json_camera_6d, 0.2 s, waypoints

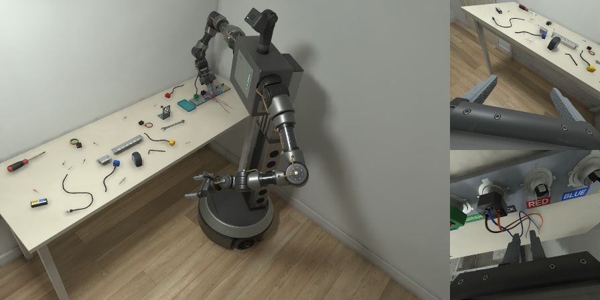R -84 -403 2406, 37 89 25, 66 -44 60, 20. L -160 181 1683, -85 17 49, 28 -65 71, 110. Base. Camera 1404, 12 -73 -67
{"right": {"position": [-0.084, -0.403, 2.406], "rotation": [-0.650, 0.057, 0.757, 0.663, -0.445, 0.603], "gripper": 0.020}, "left": {"position": [-0.160, 0.181, 1.683], "rotation": [-0.438, -0.741, -0.509, 0.281, -0.650, 0.706], "gripper": 0.110}, "base": [0.000, 0.000, 0.000]}

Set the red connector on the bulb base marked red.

{"right": {"position": [-0.087, -0.412, 2.402], "rotation": [-0.651, 0.059, 0.757, 0.662, -0.445, 0.604], "gripper": 0.054}, "left": {"position": [-0.160, 0.181, 1.683], "rotation": [-0.437, -0.741, -0.509, 0.281, -0.650, 0.706], "gripper": 0.110}, "base": [0.000, 0.000, 0.000]}
